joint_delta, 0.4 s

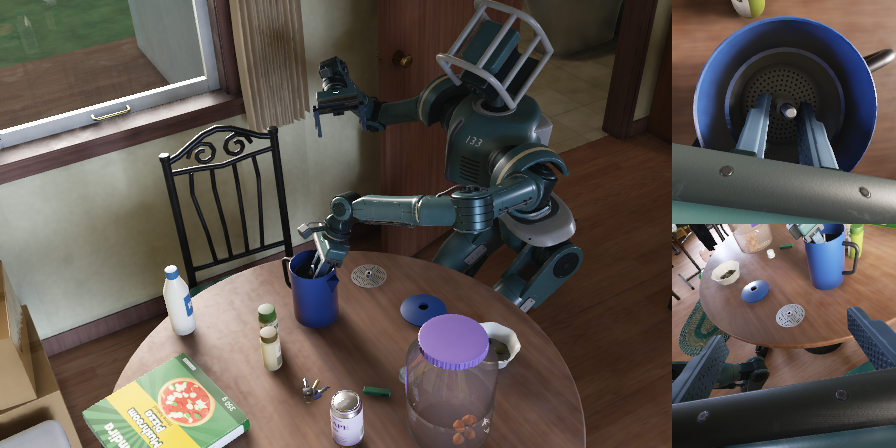R joints 36 53 4 119 -63 85 -20, 381 -201 292, 20 88 -42, 97 -25 -6, 110. L joints -67 147 61 91 -90 58 51, 588 158 121, 41 -5 -91, -13 -99 0, 25. Torso joints 258. Base. Camera 956 1509 1317, -24 -76 -60, -94 34 -5

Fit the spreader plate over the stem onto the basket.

R508496479512481495496460 L512499503498512509492505 B500500500
